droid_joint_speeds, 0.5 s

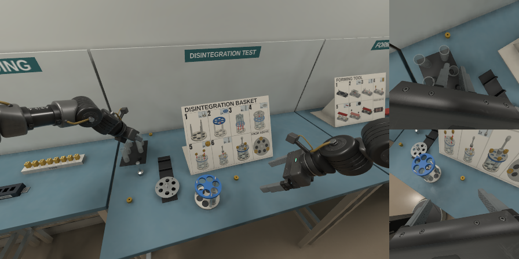R joints 97 58 -98 125 -49 0 -85, 495 -210 146, 28 55 -79, 89 -46 0, 110. L joints 100 44 -117 85 -38 -4 -69, 705 334 92, 55 -20 -81, -35 -94 0, 24. Torso joints 753. Base. Camera 137 7 584, 80 7 -59, 9 -100 0

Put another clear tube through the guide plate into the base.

[0.00, 0.01, 0.00, 0.00, 0.00, 0.00, 0.00, 0.00, 0.27, 0.00, -0.01, 0.12, -0.21, 0.08, 0.15, 1.00, 0.000, 0.000, 0.000, 0.000]
